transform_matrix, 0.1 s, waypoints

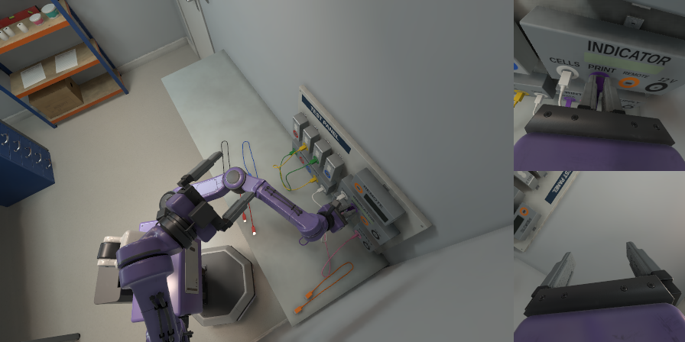R 407 61 784, 71 69 -16, -43 60 68, 94. L 758 110 260, 81 32 -48, 37 -93 0, 15. Base. Camera 482 -165 1235, -5 46 -89, 99 -12 -12
right matrix: -0.562 -0.431 0.706 0.407 0.408 0.598 0.690 0.061 -0.719 0.676 -0.161 0.784; gripper: 0.094
left matrix: 0.448 0.369 0.814 0.758 0.181 -0.929 0.322 0.110 0.875 0.003 -0.484 0.260; gripper: 0.015
base: 0.000 0.000 0.000

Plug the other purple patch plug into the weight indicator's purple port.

right matrix: -0.564 -0.429 0.705 0.406 0.402 0.603 0.689 0.062 -0.721 0.672 -0.167 0.784
left matrix: 0.464 0.367 0.806 0.755 0.188 -0.930 0.315 0.108 0.866 0.006 -0.500 0.260; gripper: 0.033
